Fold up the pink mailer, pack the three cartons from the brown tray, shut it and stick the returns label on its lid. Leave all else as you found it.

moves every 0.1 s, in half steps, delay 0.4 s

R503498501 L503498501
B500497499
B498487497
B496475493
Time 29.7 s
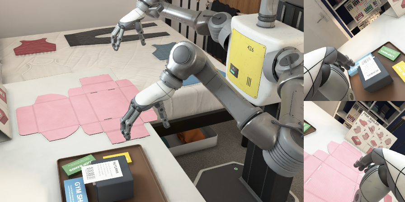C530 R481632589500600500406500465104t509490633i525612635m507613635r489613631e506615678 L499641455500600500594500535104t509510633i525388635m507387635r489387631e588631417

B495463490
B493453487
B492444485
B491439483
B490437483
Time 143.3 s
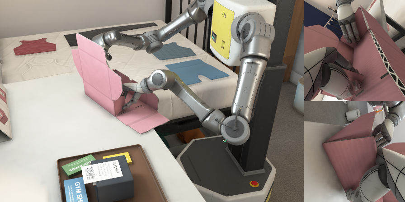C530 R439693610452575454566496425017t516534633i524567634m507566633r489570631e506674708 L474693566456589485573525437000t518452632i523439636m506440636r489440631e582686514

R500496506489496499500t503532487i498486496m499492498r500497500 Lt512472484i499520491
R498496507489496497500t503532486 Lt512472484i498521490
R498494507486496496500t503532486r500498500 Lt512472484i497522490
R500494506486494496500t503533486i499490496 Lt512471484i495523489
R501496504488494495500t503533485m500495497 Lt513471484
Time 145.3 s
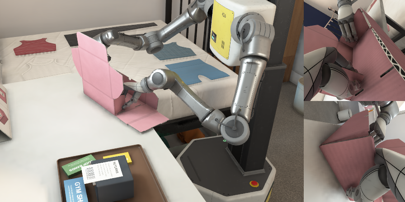C530 R438691610455573449563486424010t516536634i523562633m506562634r489563631e507674708 L474692566456588485573526436000t518451631i524439636m506439636r489439631e582685514

R501496504484494495500t501533485i500494498r500495498 Lt512472484m500511495
R502496506484494495500t501533485 Lt512472485
R502494506486494494500t501533485 Lt512473485i500520492r500505498
R502496506486494496500t501534485i499495498 Lt512473485
Rt501534485i499496498 Lt512473485i499521491
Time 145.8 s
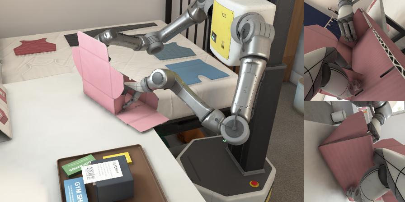C530 R438691610458572444562478425010t516535634i524561633m506562634r489564631e507675708 L474692566456588485573525436000t519451631i521438636m506439636r489439630e582685514

Rt501534485 Lt512473485
Rt501534485 Lt512473485
Rt501534485 Lt512473485
R503496503492492500500t500520493i500498499m500497498r500497499 Lt512473485
R503498503497490503500t500502500i500499500m500499500r500499500 Lt512473485
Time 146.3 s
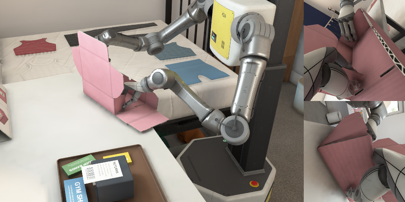C530 R437690611460571442562473426011t516535634i524560633m506562634r489564632e508676708 L474692566455588485573526436000t519451631i523438636m507439636r489438631e582685514

R501498502502490508500t500499500i500501500m500501500r500501500 Lt512473485
R501500502506490511500 Lt512473485
R502498499511492513500t500500499i500501500m500502500r500502500 Lt512473485
R504496499517494515500i500501500m500502500r500502500 Lt512473485r500507497
R505494496522496518500t500499500i500501500m500502500r500502500 L502498499t512473485
R505492494526498521500m500501500 Lt513473485
R505490494524500522500 Lt513473485
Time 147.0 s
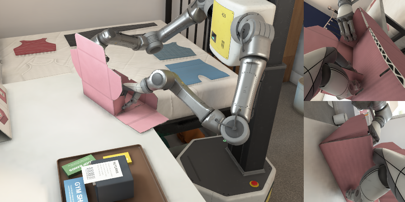C530 R437690610458572444566482427014t516532634i524562633m507563634r489565632e506674708 L474693566456589485573525436000t519451631i523438636m507439636r489438631e582685514

R505492496519500519500i500498499 Lt513473485
R504494499512500513500 Lt513473485
Lt513473485
Ri499497499 Lt513473485
Rt500504499i500503501m500502501r500499500 Lt513473485
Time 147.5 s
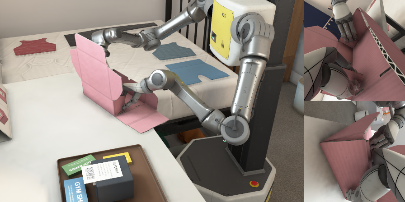C530 R437689610447574458568509428018t515531634i524565634m507565634r489567632e503670708 L474693566456589485573525436000t519451631i523438636m507439636r489438631e582685514

Rt501510498i500500501m500500501r500497500 Lt513473485
Rt501516496i500497500m500498500 Lt513473485
R503496501t501514496i500493498 Lt513473485
R501496502497500497500t501512496i499491497m500497499r500498500 Lt513473485
R499494503494500495500t500512496i499491497m500497499r500498500 Lt513473485r500505498
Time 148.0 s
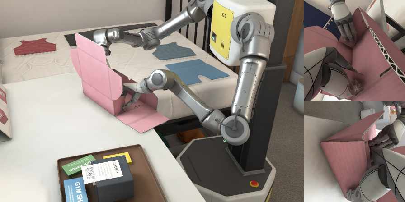C530 R437689610444573461568514428018t516532634i524567634m507566634r489567632e502669708 L474693566456589485573525436000t519451631i523438636m507439636r489438631e582685514

R499496503492500494500t500513496i499489497m500496499 Lt513473485
R499496504489500493500t500516494i499489496m500496498 Lt513473485
R501496504491500492500t500515494m500496498 Lt513473485
R501494502492500494500t500517494i498489496m499495498r500498500 Lt513473485
R501494502492500494500t500516494 Lt513473485
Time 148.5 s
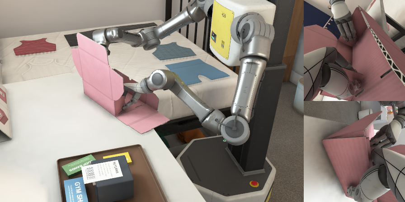C530 R437688610445573459568511428007t517540632i524564634m507563634r489563632e502669708 L474693566456589485573525437000t519451632i523438636m507440636r489439630e582685514

R501496502492500494500t500517494i498488496m499494498 Lt513473485
Rt500520492i498486494m500492497r500494498 Lt513473485
Rt501523490i498485493r500493497 Lt513473485m499512494
Rt501525489i498484493m500491496 Lt513473485
Rt501526489i498484493 Lt513473485
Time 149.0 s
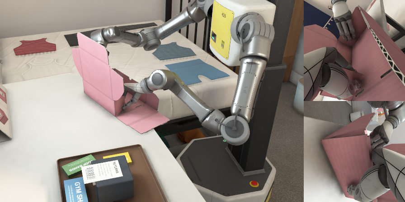C530 R437688610450573453569500427004t517542632i524562634m506563634r489563632e503670708 L474693566456589485573525437000t519451631i523438636m507440636r489440630e582686514

Rt501526489 Lt513473485
Rt500526489 Lt513473485
R503496503t500525489 Lt513473485
Rt500525489 Lt513473485i498522490
Rt500525489 Lt513473485
Rt500525489 Lt513473485
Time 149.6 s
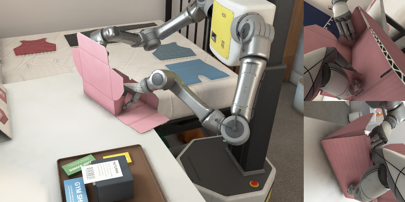C530 R437688610451573453569499427004t517542633i524562634m507562634r489562632e503670708 L474693566456589485573525437000t519451632i523438636m508440636r489439630e582686514

Rt499525489 Lt513473485i494523489
Rt499525489 Lt514472484i493524488
Rt499523490i498486494 Lt514472484
R503504501497500499500t498518493i499489496m500493497r500495498 Lt514473484i495523489
R502514499495500497500t497515494i499490496m500494497 Lt514473484
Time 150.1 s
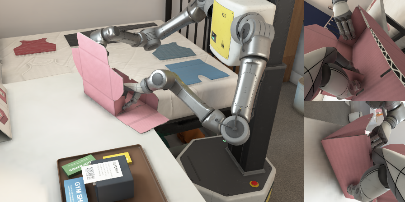C530 R437687611451573453569499427004t517542633i524562634m507562634r489562632e503670709 L474693566456589485573525437000t518451632i526439636m508440636r489439631e582686514

R500518500494500495500t496512496m500495498r500496498 Lt514473484
R501518502t496511497i499491497m499495498 Lt514473485
R501520502497502497500t496510497i499492497m499496498 Lt514472485i496522490
R501526502t496510497i499494498r500498499 Lt514472485
R499528503t496511496i499495498m500497499 Lt514472484i495523489
R499528503t501513495i500497499m500499500 Lt514472484i492524488
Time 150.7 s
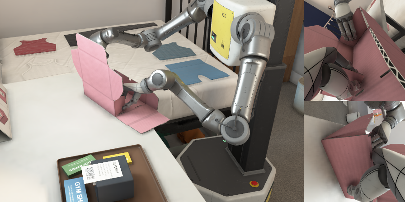C530 R437690611452573450569496428004t517541633i524561634m507562634r489561632e504671708 L474693566456589485573525437000t518451631i525439636m508440636r489439631e582686514

R499528503t501513495 Lt514472484
Rt501513496i500498499 Lt514472485i496522490
R499526503498498501500t501512496 Lt514472485
Rt501512496r500499500 Lt514472485
Rt501512496 Lt514472484i497522490
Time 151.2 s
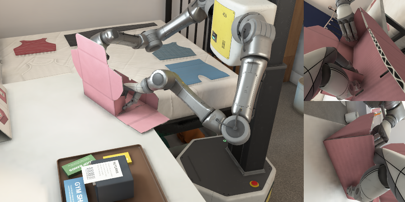C530 R437691610453573451568494427005t517539633i524560634m506561634r489561631e505672708 L474693566456588485573525437000t518452632i525439636m508440636r489439631e582686514

Rt501512496 Lt514472484
Rt501510497 Lt514472485
R500524500t500504499i500499500m500499500r500499500 Lt514472484i495523489
Rt500499500i500501500m500501500r500501500 Lt514472484
R502524499 Lt514472484
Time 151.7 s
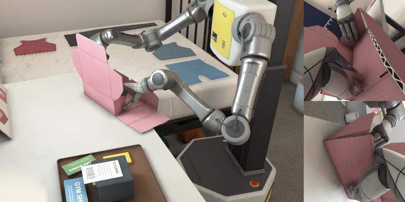C530 R437691611454574451568494427005t517540633i524561634m506561634r489562631e504672708 L474693566456589485573525436000t518452632i526439636m508440636r489439631e582685514

R499524498i500501500m500501500 Lt514472485i499521491
Rt500500499i500502500m500502500r500502500 Lt514472485i500520492
Rt500499500i500502500m500502500r500503500 Lt514472485i498521491
Ri500501500m500502500r500502500 Lt514472484i494524488
Ri500499500 Lt514472484
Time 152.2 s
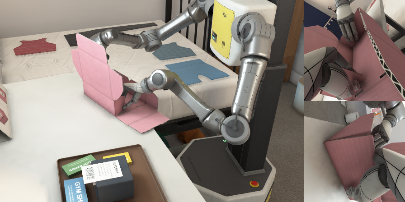C530 R437692610454575452568494427009t516537634i524562634m506562634r489562631e504672708 L474693566456589485573525436000t518452632i522439636m508440636r489439631e582686514

R498522501 Lt514472484i494523489
R500524500 Lt514472484i497521490
Lt514472484
Lt514471484i493523488m498511494
Rt500501499 Lt514470484i489523488m498510495r500504498
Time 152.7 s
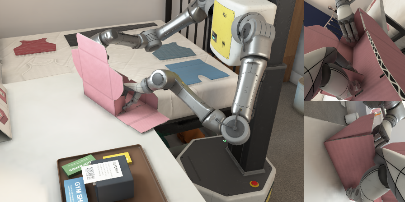C530 R437692610455575452568494427012t516536634i524563634m506565634r488565631e504672707 L474693566456588485573525437000t518452632i523440636m508440636r489439631e582686514

Lt514470484
Lt514471484i496521490m498511494r500505498
Lt514471484i497520491r500504498
R497522499t499497501i500504502m500501501r500499500 Lt511477488i499516493m499509495r500503499
R498516501i500501502m500498501 L500498500t505491496i502508497m500504498r500501499
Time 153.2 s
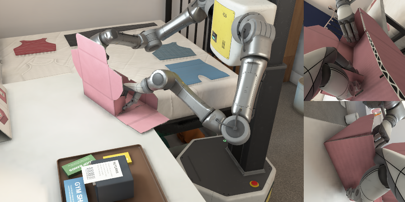C530 R438692610455575452568494427012t516536634i524562634m506565634r488565631e504671707 L474693566456588485573525437000t518453632i524440636m507441636r489439631e582686514

R498506501t500503499i500501500m500500501r500497500 L500496500t500501500i503500500m501499500r500499500
R498500501t501516496i499493498m500496499r500497500 L500492500i501499500r500499500
R498496501494500506500t500500501i500499500m500499500r500499500 L501488502i501500500
R500496500t499496501i501499501m500496500r500497500 L503484501t500500499i501500500
Ri501504501m500496501r500495500 L504478501t500502500i500499500m500498500r500498500
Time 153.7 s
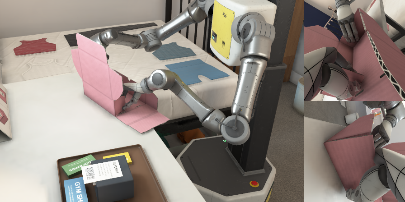C530 R438692610455575452568494427015t516533634i524565635m506564635r489564631e504671707 L474693566456589485573525436000t518453632i522439636m506440636r489439631e582685514

R503498501m500496500r500495500 L507462502t499507500i500495499m500493499r500495500
R503498501m500495500r500496500 L511442503t498512502i501493500m500491499r500490500
Rt501507499i499496499m500499499 L515422502t498513502m500494500
Rt502521494i498488497m500496498r500497499 L518412497t499507501m500498500r500496500
R508498504500502500500t504532487i498482493m500493495r500497498 L527428487501504496500t500502501i501500500r500501500
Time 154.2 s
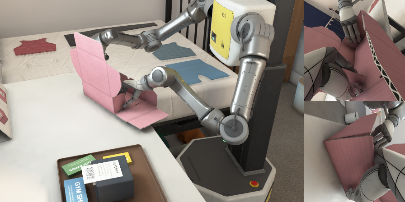C530 R437691610454573450568494427012t516534634i525564635m506560636r489559632e504672708 L474689566456588485573525437003t518456632i523437636m507438636r489436631e581684513

R516498505500506500500t503532486i498485493m500491495r500495498 L538454473503508491500t500499500r500503500
R523498507498510501500t503531486i498487494m499489494r500491496 L549474462507514481500
R526498509498510501500t503531487m499489495r501492496 L556484453508520472500t500499500
R526498511500510500500t503530487r501492496 L557490448507524468500
R531500513500512500500t503531486m499490495 L554492452507524468500e536428447
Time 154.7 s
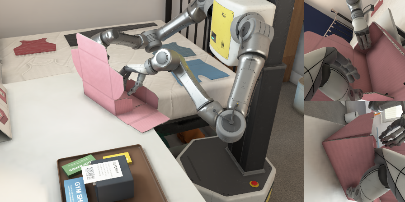C530 R438691611453573451567494426004t516537634i524557633m507558635r488558632e505672709 L479670564457589486572524435022t515469634i525431636m507431636r489429631e575676507

R540500515498518501500t503531486r500494497 L548494458506522471500
R550500518498522501500t503531487 L541494464503520476500
R557500522498524501500t503531487 L524494478502512485500
R560500523498524501500t503531487e562546512
R541500516497518499500t503531486
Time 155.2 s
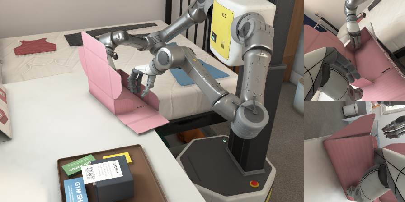C530 R445691614447573457559495419004t516537634i524557633m507557635r489557631e511677714 L494667552478598497563512423020t516468634i525431636m507431636r489430631e585658490

Rt503531486 L501500502499500498500
R503500501t503531486
Rt502530487
Rt502530487
Rt502530487 L503498501
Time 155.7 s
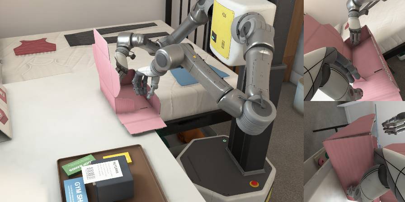C530 R457691619440573467542494410004t516538634i524557634m506557635r489557631e525687718 L498666548487599500558507419020t516468634i525431636m507431636r489430631e588651486

Rt502530487 L504498499
Rt502530487
Rt502530487
Rt502530487 L503500501
Rt502530487
Rt502530487
